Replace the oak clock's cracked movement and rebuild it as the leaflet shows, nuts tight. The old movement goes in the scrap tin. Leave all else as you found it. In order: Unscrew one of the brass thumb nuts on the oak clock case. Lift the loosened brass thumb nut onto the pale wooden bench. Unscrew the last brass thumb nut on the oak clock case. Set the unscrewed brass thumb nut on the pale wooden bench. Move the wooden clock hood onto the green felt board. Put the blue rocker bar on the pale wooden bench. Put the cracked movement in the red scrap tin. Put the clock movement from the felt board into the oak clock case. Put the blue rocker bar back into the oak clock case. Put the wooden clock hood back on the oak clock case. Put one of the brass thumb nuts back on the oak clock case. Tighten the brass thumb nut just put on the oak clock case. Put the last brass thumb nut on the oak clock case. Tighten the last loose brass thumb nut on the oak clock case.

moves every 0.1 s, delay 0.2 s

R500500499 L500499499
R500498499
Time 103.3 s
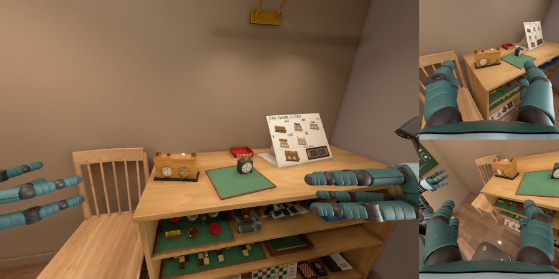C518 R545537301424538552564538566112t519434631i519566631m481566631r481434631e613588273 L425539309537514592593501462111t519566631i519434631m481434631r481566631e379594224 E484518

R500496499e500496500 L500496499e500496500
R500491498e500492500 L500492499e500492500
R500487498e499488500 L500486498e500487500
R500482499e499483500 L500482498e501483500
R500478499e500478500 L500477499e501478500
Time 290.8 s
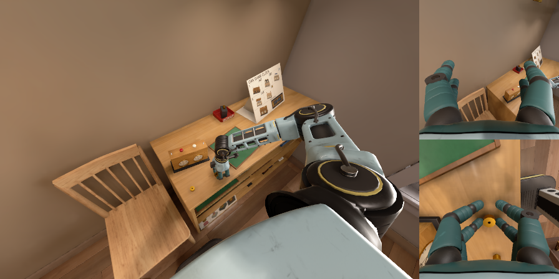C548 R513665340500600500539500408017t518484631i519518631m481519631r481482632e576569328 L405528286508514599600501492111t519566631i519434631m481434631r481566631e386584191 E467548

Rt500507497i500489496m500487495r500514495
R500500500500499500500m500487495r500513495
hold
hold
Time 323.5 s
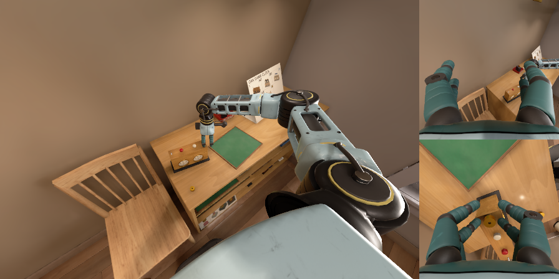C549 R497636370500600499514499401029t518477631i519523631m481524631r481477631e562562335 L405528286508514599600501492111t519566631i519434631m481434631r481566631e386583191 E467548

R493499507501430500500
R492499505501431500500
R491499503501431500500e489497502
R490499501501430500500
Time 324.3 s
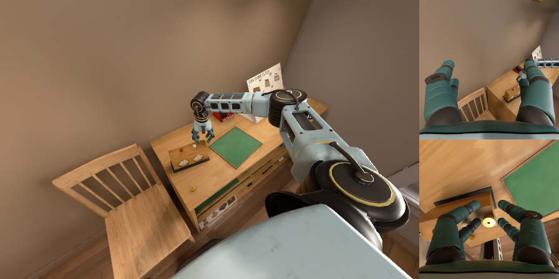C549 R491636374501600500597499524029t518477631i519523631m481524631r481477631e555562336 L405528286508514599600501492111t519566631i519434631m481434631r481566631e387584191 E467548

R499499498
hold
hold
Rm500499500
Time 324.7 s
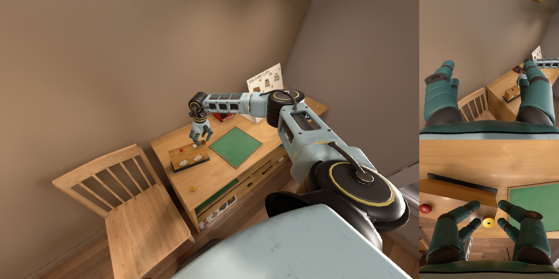C549 R489636373500600500580500560029t518477631i519523631m481524631r481477631e554562336 L405528286508514599600501492111t519566631i519434631m481434631r481566631e387584191 E467548

R501500499500501500500t500510500i500489500m500488500r500511500
Rt500502500i500496500m500495499r500504500
R501500499500501500500t500503500m500496500
R501500499500502500500t500504500i500495500r500499500
Rt500504500i500496500
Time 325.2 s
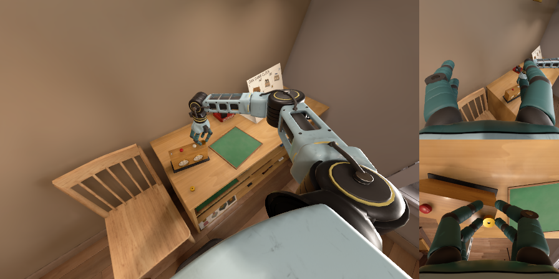C549 R489636373500600500581500559019t518482631i519517631m481518631r481481631e554562336 L405528286508514599600501492111t519566631i519434631m481434631r481566631e387584191 E467548

R501500500501502500500t500504500
R501499500501502500500t500500499m500497499r500503499
R502499500500507500500t500503499i500495498m500492498r500508498
R505499501500526500500t500506498i500490496m500487496r500513496
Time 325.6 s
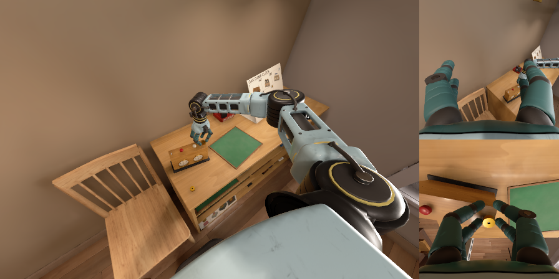C549 R489637373500600500582500557012t518486631i519514631m481519631r481480631e554562336 L405528286508514599600501492111t519566631i519434631m481434631r481566631e387584191 E467548

R508500502500547500500t500506497i500490495m500486495r500513495
R511500502500562500500t500504498m500487495
R512499500500567500500i500497498r500512496
R512499498500569500500e508498499
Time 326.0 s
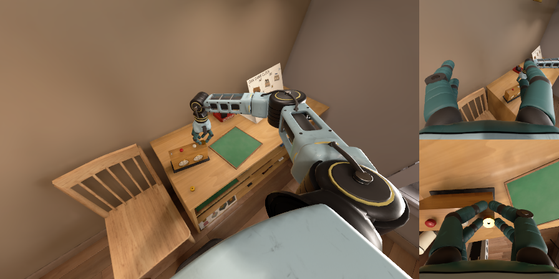C549 R491637374500600500597500525000t518491628i519506627m481516631r481482631e555562336 L405528286508514599600501492111t519566631i519434631m481434631r481566631e387584191 E467548

R511499496500569500500e508498499
R510500494500569500500e508497499
R509500492500569500500
R507499491500569500500
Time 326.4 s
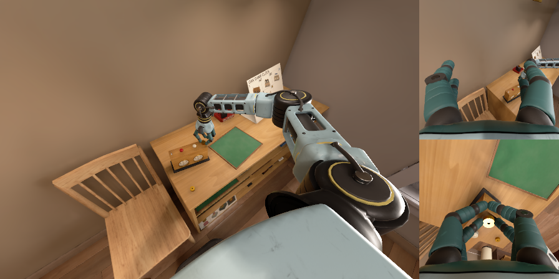C549 R495637373500600500585500447000t518491628i519505627m481516631r481482631e558562336 L405529286508514599600501492111t519566631i519434631m481434631r481566631e387584191 E467548

R505499489500570500500
R503500489499570500500
R501500489499570500500
R499500489499569500500
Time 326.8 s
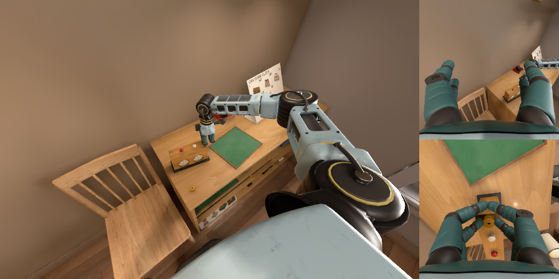C548 R497637370500600501518501402000t518491628i519505627m481517631r481482631e561562335 L405528286508514599600501492111t519566631i519434631m481434631r481566631e387584191 E467548

R497500490500569500500
R495500491500569500500e496500501
R493500492500570500500
R492500494500570501500
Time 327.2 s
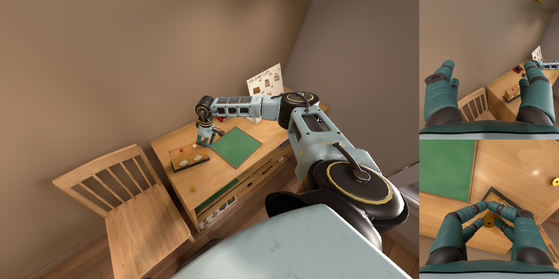C548 R496637367500600500439500420000t518491628i519505627m481517631r481483631e563563335 L405528286508514599600501492111t519566631i519434631m481434631r481566631e387584191 E467548

R491500496500566501500
R494499498499546501500
R497499499499524500500
hold
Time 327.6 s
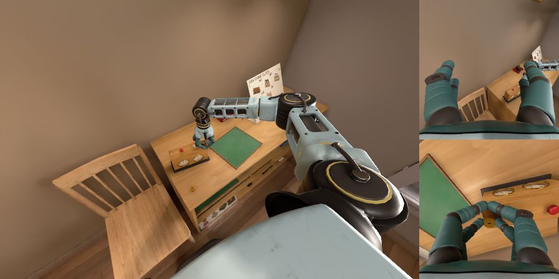C548 R493637365500600500401500489000t518491628i519505627m481517631r481483631e561563335 L405529286508514599600501492111t519566631i519434631m481434631r481566631e387584191 E467548

hold
hold
hold
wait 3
R502499499500498500500t500500501i500500501m500488496r500510497
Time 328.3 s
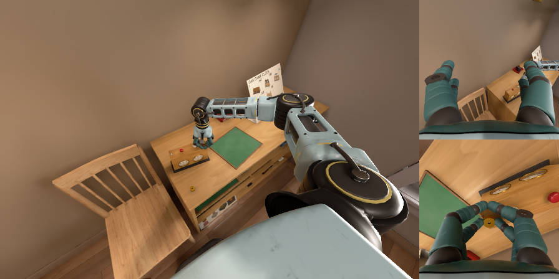C549 R492637365500600499400500501000t518491628i519505627m481517631r481483631e560564335 L405529286508514599600501492111t519566631i519434631m481434631r481566631e387584191 E467548

R503498499500493500500t500494502i500507503m500495498r500504499
R506498500500474500500t500488503i500515504m500503500r500497500
R509499501501454500500t500487502i500517503m500505500r500494500
R510499503501439500500i500513502m500505500r500494500
R510499505500433500500m500504500
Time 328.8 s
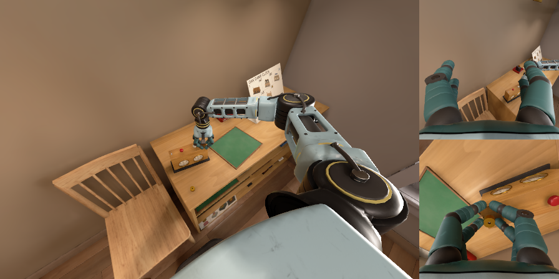C549 R493637365500600499400500491008t518486630i519510629m481519631r481482631e561564335 L405529286508514599600501492111t519566631i519434631m481434631r481566631e387584191 E467548

R508499507500431500500r500498500e502496500
R507500508500431500500m500501500e500495501
R505500509500431500500
R503499510500431500500m500499500
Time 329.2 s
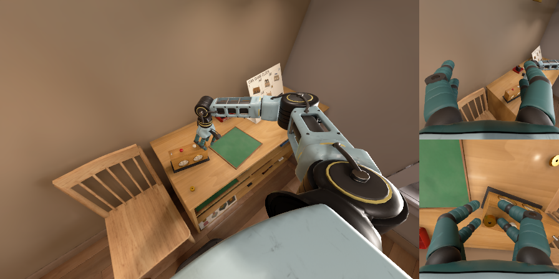C549 R496636366500600500434500425029t518477631i519522631m481524631r481477631e562563335 L405529286508514599600501492111t519566631i519434631m481434631r481566631e386584191 E467548

R500499510500431500500
R498499510501431500500
R496499509501431500500
R494499508501431500500
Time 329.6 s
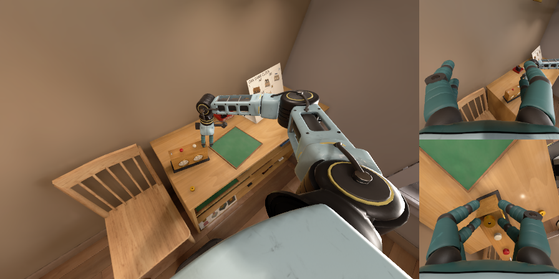C549 R497636370500600499511499401029t518477631i519523631m481523631r481477631e562562335 L405528286508514599600501492111t519566631i519434631m481434631r481566631e386583191 E467548

R493499507501431500500
R491499505501431500500
R490500502500431500500e487499502
R490500500500431500500e488497502
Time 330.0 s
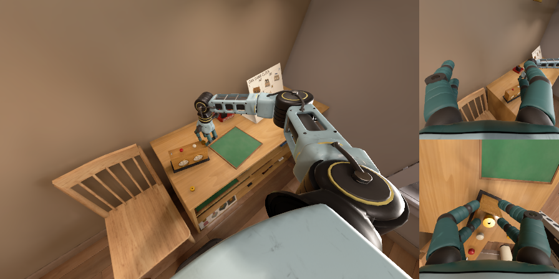C549 R495636373501600500580499441030t518477631i519523631m481523631r481477631e558562336 L405528286508514599600501492111t519566631i519434631m481434631r481566631e386583191 E467548

R490499498500431500500
R490499496501431501500
R491499494500431501500
R493500492500435500500
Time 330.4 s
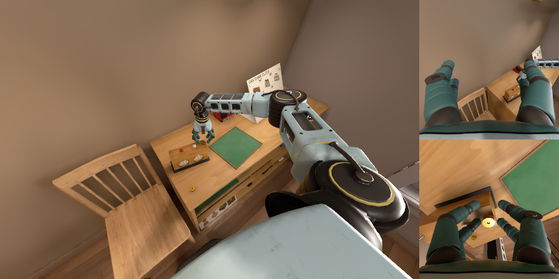C549 R491637374501600500598499519029t518477631i519523631m481523631r481477631e555562336 L405529286508514599600501492111t519566631i519434631m481434631r481566631e387584191 E467548

R496499494500454500500
hold
hold
hold
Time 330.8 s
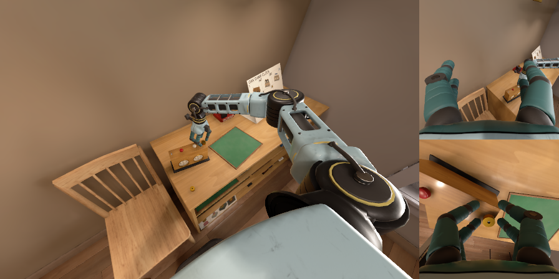C549 R488637372500600500558500581029t518477631i519523631m481523631r481477631e553562336 L405529286508514599600501492111t519566631i519434631m481434631r481566631e387584191 E467548

hold
R501501499t500506500i500494500m500494500r500505500
Rt500503500i500498500m500498500r500502500
R500501499500501500500t500504499i500493498m500493498r500507498
Rt500505500i500495500m500495500r500504500
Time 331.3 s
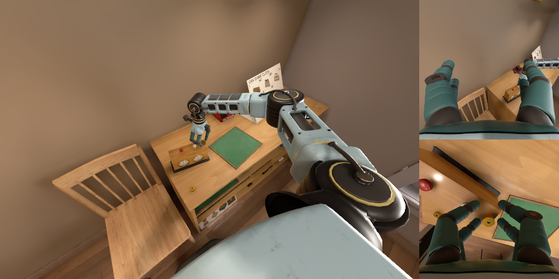C549 R488637372500600500553500585028t518478631i519522631m481522631r481477631e553562336 L405529286508514599600501492111t519566631i519434631m481434631r481566631e387584191 E467548

R501499500500502500500
R501499500m500501501r500498501
R501499500500503500500t500504500i500496500m500502500
R501500500500507500500t500502499i500497499m500495498r500504499
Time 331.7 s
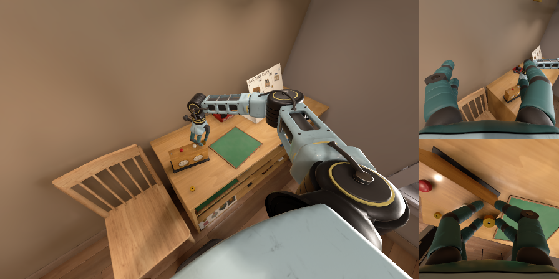C549 R488637372500600500554500584016t518484631i519516630m481518631r481481631e553562336 L405529286508514599600501492111t519566631i519434631m481434631r481566631e387584191 E467548

R503500502500526500500t500505498i500492497m500489496r500511497
R506500504500546500500t500507497i500489495m500484495r500516495
R509499505500561500500i500490496
R511499504501567500500m500485495
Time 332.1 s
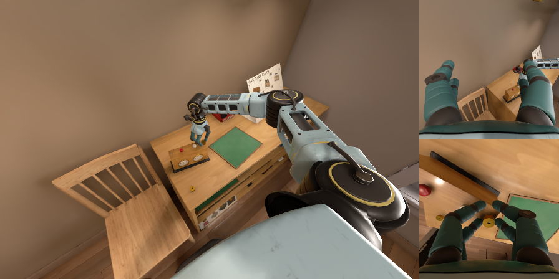C549 R488637372500600500563500578008t518488630i519512630m481518631r481481631e553562336 L405529286508514599600501492111t519566631i519434631m481434631r481566631e387584191 E467548

R512499502501568500500i500497499e508498499
R512499500500569500500t500496501i500505502m500494498r500505498e508497499
R512499498500569500500
R511499495500569500500i500505502
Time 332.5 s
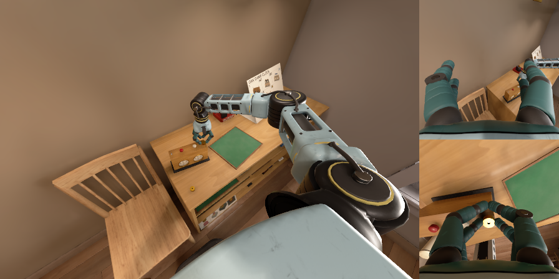C549 R492637374500600500599500513000t518492628i519505627m481516631r481482631e555562336 L405529286508514599600501492111t519566631i519434631m481434631r481566631e387584191 E467548

R510500493500568500500t500502500i500498500m500489497r500510497
R508500492500568500500t500505498i500493497m500485494r500515495
R507499491500568500500m500485495
R505499489499569500500t500503499
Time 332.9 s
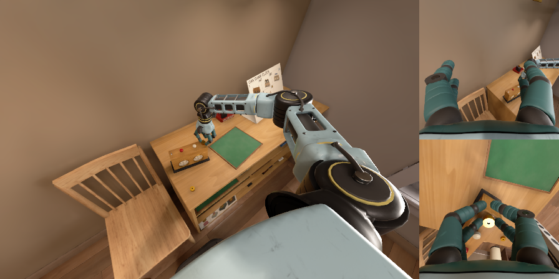C549 R495637373500600500577500436005t518489629i519510629m481517631r481481631e559562335 L405529286508514599600501492111t519566631i519434631m481434631r481566631e387584191 E467548

R503499489499569500500t500499500i500501500m500490496r500510497
R500499488499569500500t500496502i500505502m500494498r500505499e502498500
R498499489500569500500
R496500490500569500500t500501500i500499500m500489496r500510497
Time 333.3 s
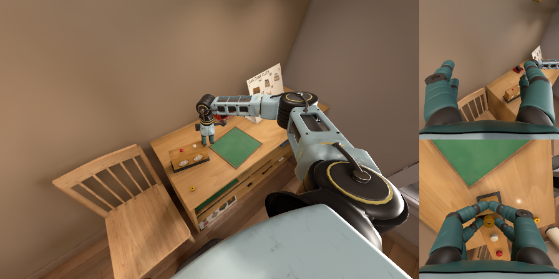C549 R497637370500600500506500400000t518492628i519506627m481517631r481482631e562563335 L405529286508514599600501492111t519566631i519434631m481434631r481566631e387584191 E467548

R494500491500568500500t500505498i500494497m500485494r500514495
R493500492500568500500t500505498
R491499494500569501500i500495498
R491499496500565501500t500499501i500501501m500489497r500509497
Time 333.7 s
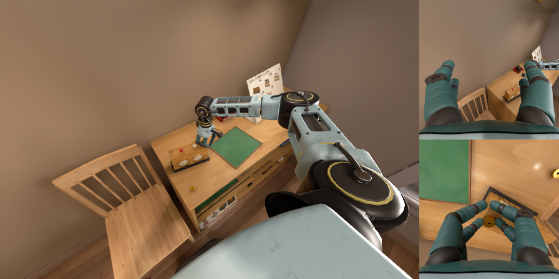C548 R495637366500600500431500428000t518491629i519507628m481518631r481482631e562562335 L405528286508514599600501492111t519566631i519434631m481434631r481566631e386583191 E467548

R494499498500546501500t500496501i500505502m500493498r500504498
R497499499500524500500t500496501i500505502
Rt500500499i500499500m500489496r500509497
Rt500505498i500494497m500484494r500514495
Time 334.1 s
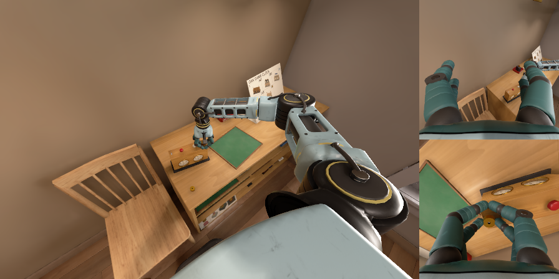C549 R492637365500600500400500494000t518491629i519507628m481518631r481482631e560564335 L405528286508514599600501492111t519566631i519434631m481434631r481566631e387583191 E467548

Ri500493497
Rt500503499
Rt500499501i500501500m500489496r500509497
Rt500496502i500505502m500494498r500505499
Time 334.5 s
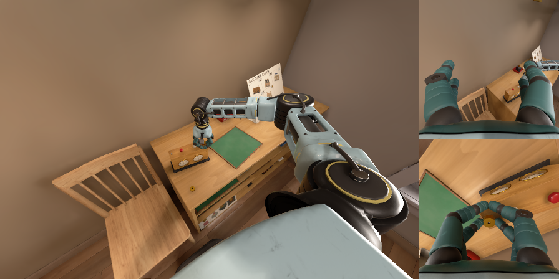C549 R492637365500600500400500501000t518492628i519506628m481517631r481482631e560564335 L405528286508514599600501492111t519566631i519434631m481434631r481566631e387583191 E467548

hold
R502499499500499500500t500496501i500505502m500494498r500504499
R502499499500498500500t500494501i500507502m500498499r500501499
R503498499500488500500t500490501i500511502m500503500r500497500
R506498500500469500500t500490501i500512502m500505500r500495500
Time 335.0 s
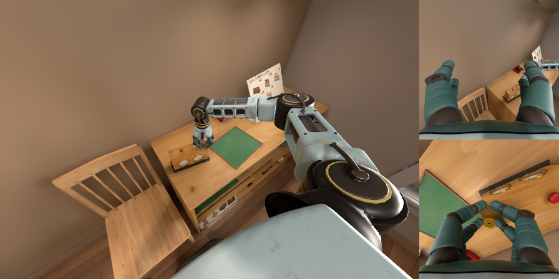C549 R492637365500600500400500500006t518488630i519510629m481518631r481482631e560564335 L405528286508514599600501492111t519566631i519434631m481434631r481566631e387583191 E467548

R509498501500451500500i500509501m500505500r500495500e504495500
R510499503500441500500r500497500e504494500
R509500505500438500500m500501500
R508500506500437500500
